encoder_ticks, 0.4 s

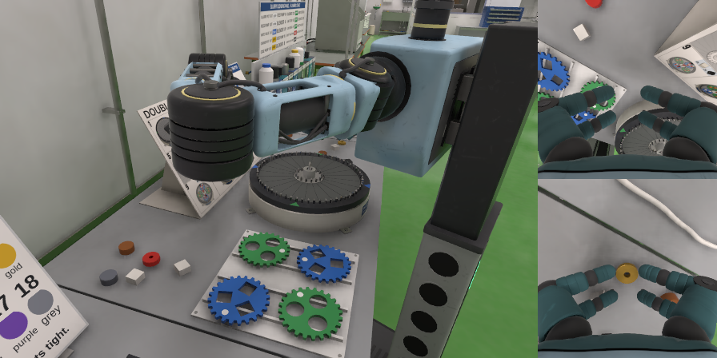R joints 67 81 -88 102 -98 70 -28, 410 -423 10, 0 0 -100, -64 -77 0, 24, tips 19 -20 109, 19 20 109, -19 20 109, -19 -20 109. L joints 105 88 -103 135 -89 91 10, 341 309 154, 1 0 -100, 81 -59 1, 28, tips 19 22 109, 19 -22 109, -19 -22 109, -19 22 109. Torso joints 683. Base. Camera -170 751 503, 55 -69 -47, -77 -64 3
2809,2971,1042,3205,929,2845,1730,24,19,-20,109,19,20,109,-19,20,109,-19,-20,109,3238,3053,879,3579,1039,3080,2162,28,19,22,109,19,-22,109,-19,-22,109,-19,22,109,683,0,0,2048

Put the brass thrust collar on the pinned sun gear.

2795,2959,1038,3193,923,2829,1800,24,19,-20,109,19,20,109,-19,20,109,-19,-20,109,3238,3053,879,3578,1039,3080,2162,28,19,22,109,19,-22,109,-19,-22,109,-19,22,109,683,0,0,2048
